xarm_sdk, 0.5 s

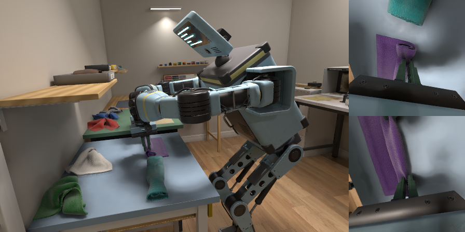R 545 -75 795, -8 22 -97, 100 0 -8, 8. L 542 78 794, -8 -11 -99, 100 0 -8, 8. Base. Camera 566 949 1162, -17 -95 -25, -98 19 -5
right.set_servo_cartesian([544.9, -74.7, 795.1, -175.2, -12.5, 89.0])
right.set_gripper_position(59)
left.set_servo_cartesian([542.2, 78.2, 794.0, -175.4, 6.2, 90.5])
left.set_gripper_position(61)
base.move(0.0, 0.0, 0.0)

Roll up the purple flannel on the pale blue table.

right.set_servo_cartesian([530.1, -75.8, 811.1, -192.0, -12.2, 92.6])
right.set_gripper_position(51)
left.set_servo_cartesian([526.8, 78.5, 810.8, -191.4, 5.7, 88.8])
left.set_gripper_position(34)
